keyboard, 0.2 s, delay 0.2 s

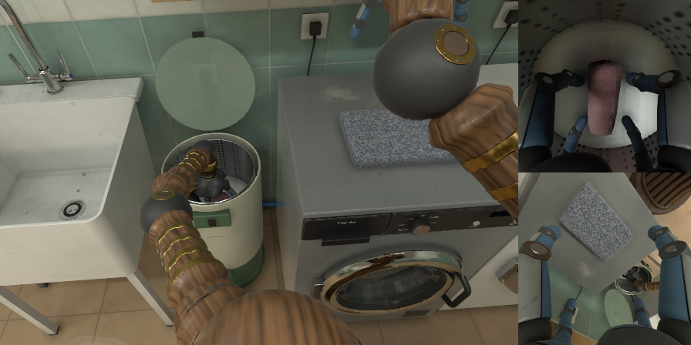R 302 344 702, 0 100 0, -100 0 -6, 195, tips 0 -110 179, 109 0 179, 0 109 179, -109 0 179. L -201 1055 774, 0 100 0, -99 0 14, 112, tips 0 66 179, 62 -1 179, -1 -66 179, -66 -1 179. Camera 1073, -2 75 66, 100 3 0

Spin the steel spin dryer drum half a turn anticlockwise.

R> f1 w1 L> r12 x18 thumb 0 -9 0 index -7 0 -1 middle 0 9 0 ring 10 2 -1
